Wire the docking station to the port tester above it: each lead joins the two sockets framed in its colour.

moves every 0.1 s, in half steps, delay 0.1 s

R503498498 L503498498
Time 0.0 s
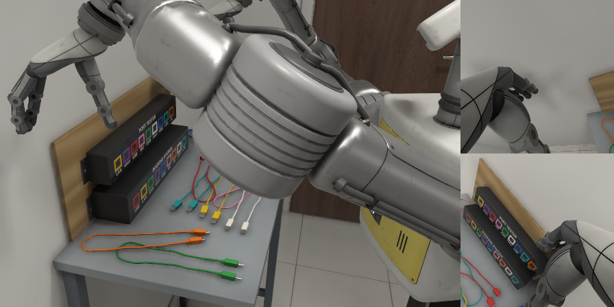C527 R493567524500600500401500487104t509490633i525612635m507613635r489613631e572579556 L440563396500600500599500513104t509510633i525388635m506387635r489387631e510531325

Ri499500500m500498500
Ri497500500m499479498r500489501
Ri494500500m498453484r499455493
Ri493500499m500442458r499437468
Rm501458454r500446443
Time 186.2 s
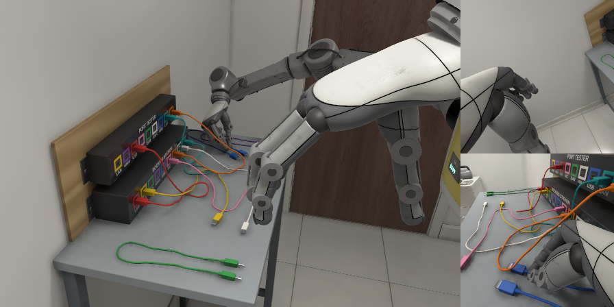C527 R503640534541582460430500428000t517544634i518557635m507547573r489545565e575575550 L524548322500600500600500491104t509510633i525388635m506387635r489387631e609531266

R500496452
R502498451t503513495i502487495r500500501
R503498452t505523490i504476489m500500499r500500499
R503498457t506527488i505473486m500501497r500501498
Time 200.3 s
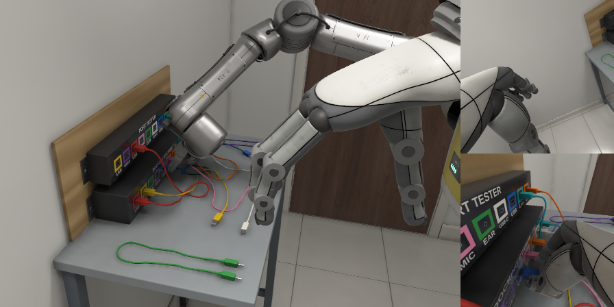C527 R467634490446582519528496596004t516535634i517562636m507548568r489547560e539541493 L524548322500600500600500491104t509510633i525388635m506387635r489387631e609531266

Rt502528490i505473488
Rt502529489i505472487
Rt504538481i508462478
Rt504540479i508460476
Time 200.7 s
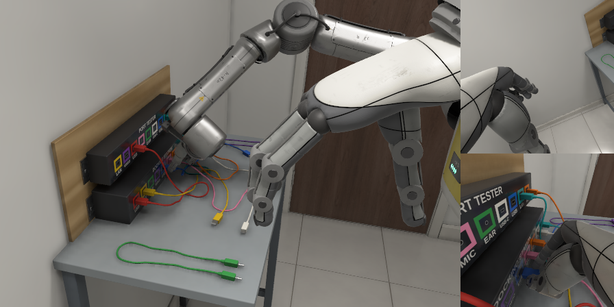C527 R467634490447582520528494596003t516536634i518562636m507548568r489547560e539541493 L524548322500600500600500491104t509510633i525388635m506387635r489387631e609531266

R498500504497500502500t505541479 L501498502
R497500506486500503500t504540479i508459475
R495500507490500503500t504539480
R493500504506500499500t504539480
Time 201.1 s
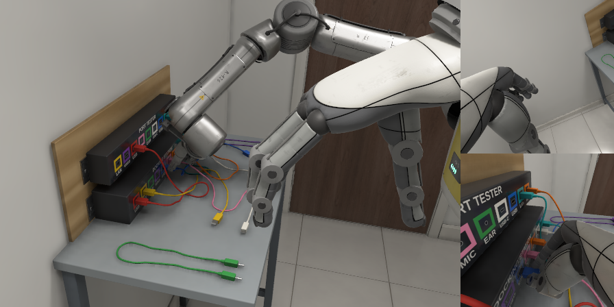C527 R467634490446582517528498596002t516537634i517562636m507548568r489547560e540541495 L524548322500600500600500491104t509510633i525388635m506387635r489387631e609531266

R491502501512500498500t504539480
R490502503503500501500t504539480
R490502506495500503500t504539480
R488502507t504539480
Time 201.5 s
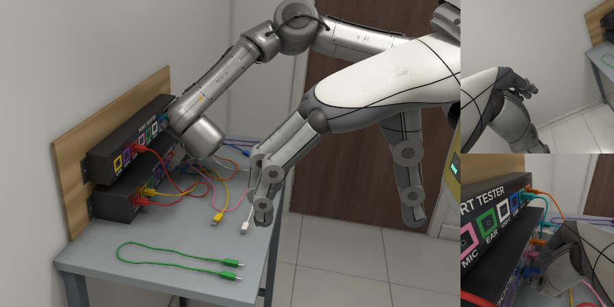C527 R466634490447582520528495596002t516538634i517562636m507548568r489547560e539542493 L524548321500600500600500491104t509510633i525388635m506387635r489387631e609531266

R488504507t504539480
R485506506t504539480
R486506508t505539480
R484504509t505539480i509458475
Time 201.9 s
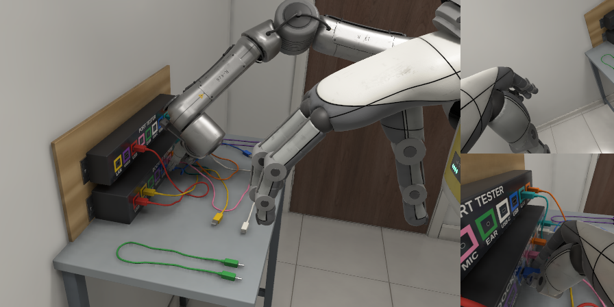C527 R466634490446582518528497596002t516537634i517562636m507548568r489547560e539542494 L524548322500600500600500491104t509510633i525388635m506387635r489387631e609531266

R489500509t505539480
R486500508t505539480
R483500507t505539480
Rt505539480
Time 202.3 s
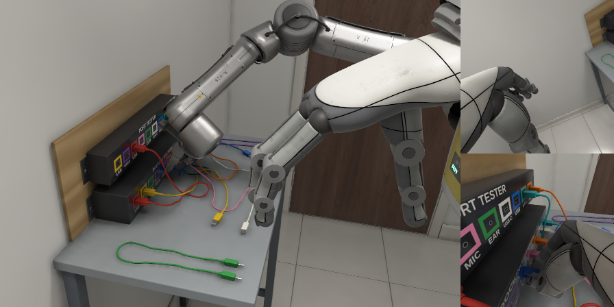C527 R465634490446582518528497596002t516537634i517562636m507548568r489547560e539543494 L524548322500600500600500491104t509510633i525388635m506387635r489387631e609531266

Rt505539480
Rt505539480
Rt505539480
R494500506t505539480
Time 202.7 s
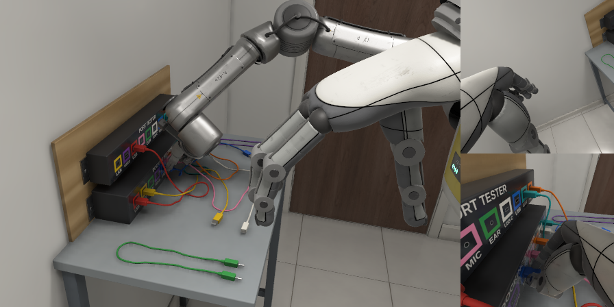C527 R465634490447583518528497596002t516537634i517562636m507548568r489547560e539543494 L524548322500600500600500491104t509510633i525388635m506387635r489387631e608531266

R505498501t505539480
R511498499500500500500t505539480
R509498499t505539480
Rt504536483i508461479
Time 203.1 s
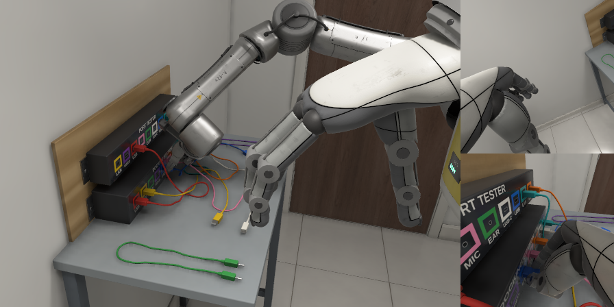C527 R465634490446582518528497596002t516537634i517562636m507548568r489547560e539542494 L523548322500600500600500491104t509510633i525388635m506387635r489387631e608531266

Rt505539480i509458475
Rt505539480
R504498500t502521492i504477490
R501498502t500499500i500499500
R503496501i499500500
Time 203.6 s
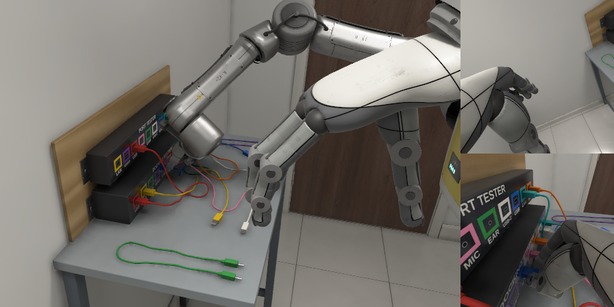C527 R465634490446582518528497596002t516537634i518563636m507548568r489547560e539542494 L524548322500600500600500491104t509510633i525388635m506387635r489387631e609531266

R511492499i499501500
R519484496500502500500t500500499
R525472495i500500499
R527466494499508503500t501511497i503484495m500499511r500497510
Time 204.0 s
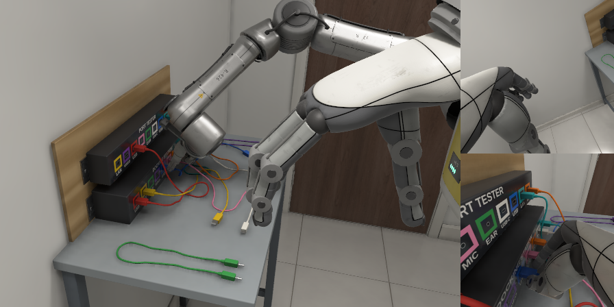C527 R467633489446582518528497596005t516535634i517565637m507548568r489547560e540540494 L524548322500600500600500491104t509510633i525388635m506387635r489387631e609531266

R527464491499516505500t502522493i505473489m500499508r500497507
R528466489499524505500t499496501i499500500m500499510r500498509e500484479
R525468488500532507500t499495503i499507503m500500505e496492472
R525470488500536507500t499498502
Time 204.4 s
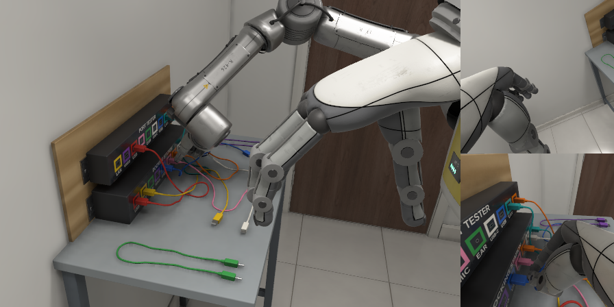C527 R472626488446581523538499593000t517542632i518554633m507547577r489544568e541535493 L524548322500600500600500491104t509510633i525388635m506387635r489387631e609531266

R526474490501538509500
R526474492501538509500t501509497i501491496m500500499
R526476492498540508500t501502500i500500499m500501500
R526478497498540508500m500500501
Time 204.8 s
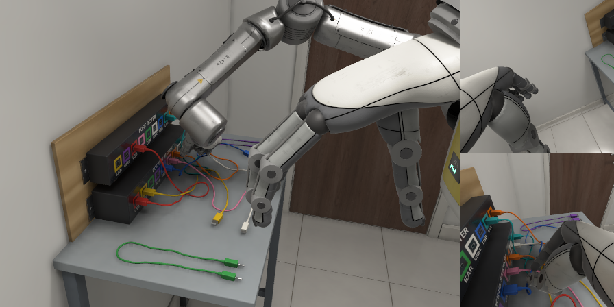C527 R477620486449578537561502580000t517541634i518559635m507547580r489544571e540535489 L524548322500600500600500491104t509510633i525388635m506387635r489387631e609531266

R527484503498538508500m500500501
R527488510497538506500
R528490516494540506500
R529490518494540506500
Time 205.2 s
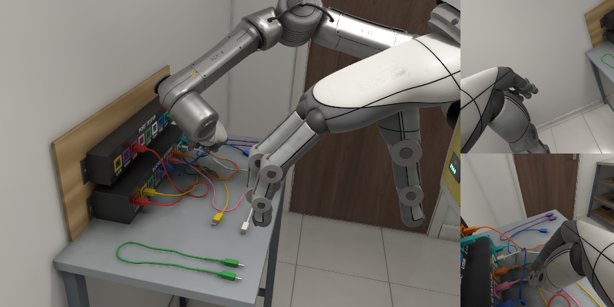C527 R482617486457576549580507560000t517541634i518560635m507547581r489544571e540536489 L524548322500600500600500491104t509510633i525388635m506387635r489387631e609531266

R529490518497538506500
R529492518496538505500
R527494519494538506500
R526496522493540504500
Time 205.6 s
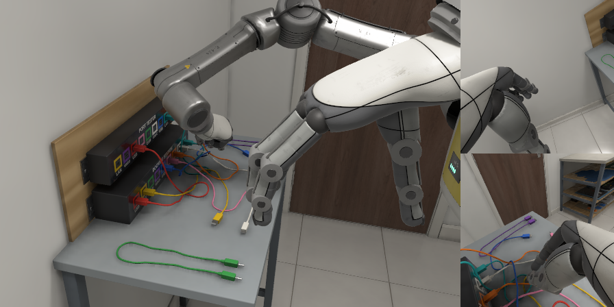C527 R488615489469576557593512535000t517541634i518560635m507547581r489544571e540537493 L524548322500600500600500491104t509510633i525388635m506387635r489387631e609531266

R525496523492540502500
R525496523494540501500
R525498523494538501500
R525498523494538501500
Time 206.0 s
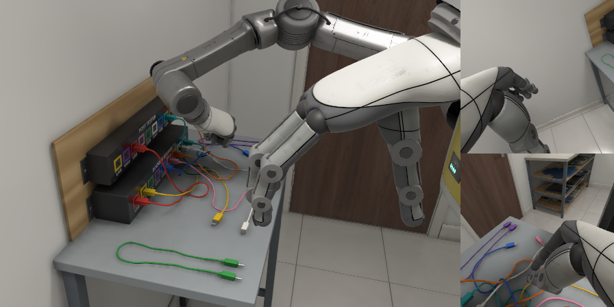C527 R494614494484578560599515507000t517541634i518560635m507547581r489544571e541540499 L524548322500600500600500491104t509510633i525388635m506387635r489387631e609531266

R525498523492540502500
R525500523492540502500
R525500523492538502500
R526500525494538501500
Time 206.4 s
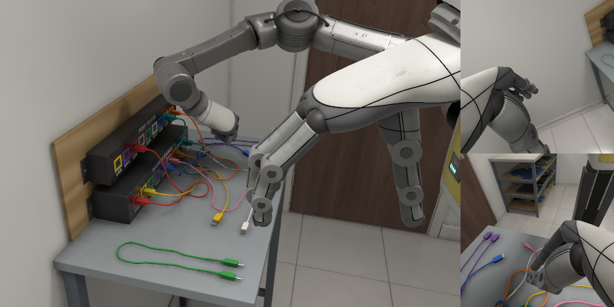C527 R499614498499581559596516478000t517541634i518560635m507547581r489544571e543543506 L524548322500600500600500491104t509510633i525388635m506387635r489387631e609531266

R524500526494540501500
R524500526492540502500
R526502525492540502500
R526502525494538501500e522506538
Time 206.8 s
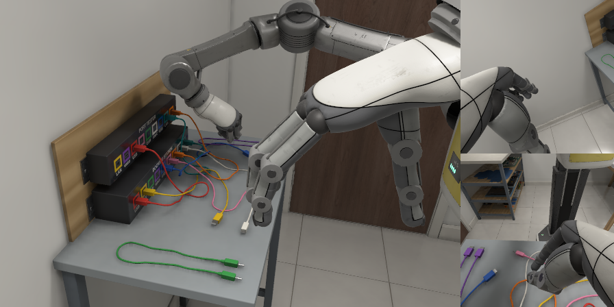C527 R504615502514584553586516452000t517541634i518560635m507547581r489544571e547545515 L524548322500600500600500491104t509510633i525388635m506387635r489387631e609531266

R526504525494538501500
R526504525493538504500
R526504525492540502500
R525502527492540502500
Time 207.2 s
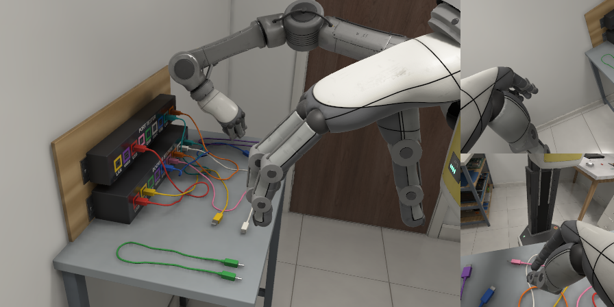C527 R509616506526586543569514429000t517541634i518560635m507547581r489544571e552546525 L524548322500600500600500491104t509510633i525388635m506387635r489387631e609531266

R525504527492540502500
R524504526493538500500
R523506524492538498500
R521508525494538497500
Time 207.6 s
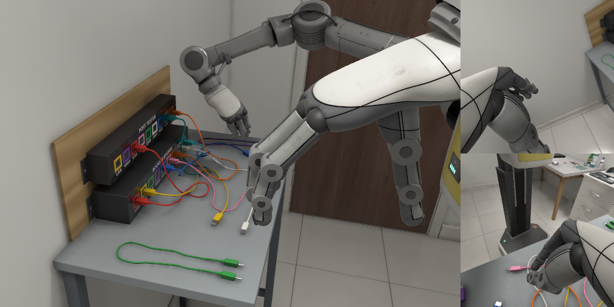C527 R514617511536588530546511412000t517541634i518560635m507547581r489544571e560547535 L524548322500600500600500491104t509510633i525388635m506387635r489387631e609531266

R519508529494540497500
R519508529493540495500
R519508529493540495500
R519508526494538494500
